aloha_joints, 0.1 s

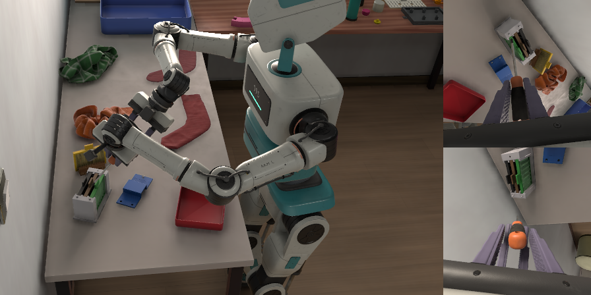R joints 96 20 -86 106 -122 85 -143, 551 -4 300, 64 10 -76, -61 67 -42, 50. L joints 82 17 -60 62 -85 88 80, 577 7 276, -2 -54 -84, 61 -68 42, 26. Torso joints 391. Base. Camera 732 1296 1403, -27 -72 -64, -95 30 7
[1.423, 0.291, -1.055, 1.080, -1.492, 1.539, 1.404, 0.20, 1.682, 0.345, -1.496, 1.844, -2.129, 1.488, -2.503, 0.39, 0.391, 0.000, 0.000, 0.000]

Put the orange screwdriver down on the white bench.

[1.420, 0.297, -1.052, 1.090, -1.491, 1.535, 1.406, 0.00, 1.703, 0.354, -1.480, 1.875, -2.104, 1.516, -2.491, 0.39, 0.391, 0.000, 0.000, 0.000]
